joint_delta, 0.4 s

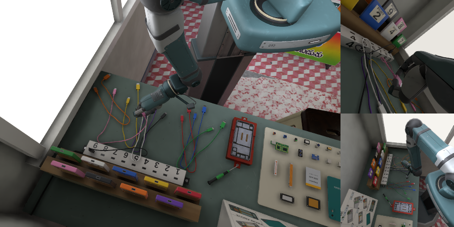R joints 78 80 126 -86 -7, 152 -393 866, 1 -40 -92, 27 -88 39, 4, tips 19 33 106, 18 59 109, 6 45 63. Torso joints 842. Base. Camera 511 -413 1599, -43 15 -89, 20 98 7

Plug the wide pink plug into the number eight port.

R528511467483660496t500509495i502490494m500500500 B500500500
